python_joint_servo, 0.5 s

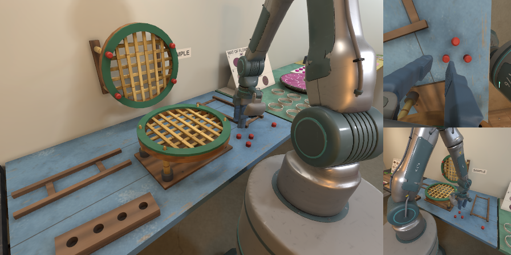R joints 20 23 131 0 26 -88, 400 -134 73, -1 0 -100, -93 38 1, 32. Torso joints 160. Base. Camera -91 427 516, 71 -45 -54, -53 -85 0
arm.servo_j([0.350, 0.407, 2.292, 0.004, 0.449, -1.536])
arm.gripper.move(0.032)
torso.move(0.160)
base.move(0.000, 0.000, 0.000)

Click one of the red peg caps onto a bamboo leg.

arm.servo_j([0.352, 0.456, 2.326, 0.005, 0.366, -1.540])
